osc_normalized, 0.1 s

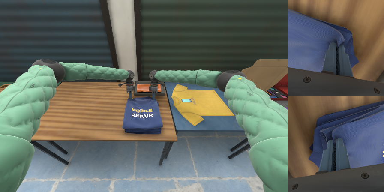R 837 -88 871, -34 -1 -94, -94 -2 34, 4. L 839 124 872, -34 -1 -94, 94 3 -34, 2. Base. Head 0 41. Camera 153 0 1515, 74 0 -67, 0 -100 0

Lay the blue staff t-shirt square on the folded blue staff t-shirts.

[0.002, 0.001, -0.003, 0.000, 0.000, 0.000, 0.66, 0.001, 0.000, -0.004, -0.002, -0.014, 0.001, 0.77, 0.000, 0.000, 0.000, 0.000, 0.000]
